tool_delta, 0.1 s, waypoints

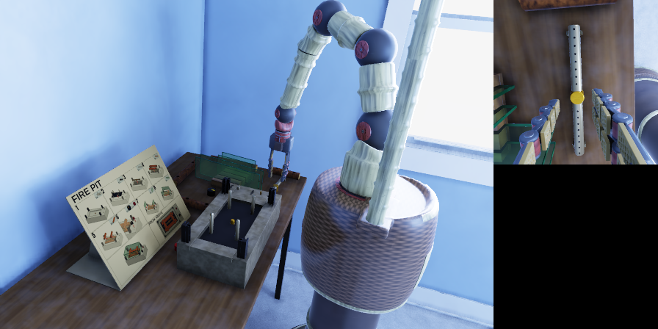R 187 712 1438, -1 100 1, 92 1 -39, 46. Base. Camera 793, 3 43 90, 100 -8 0

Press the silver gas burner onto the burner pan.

R500500520500500500489 B501500500
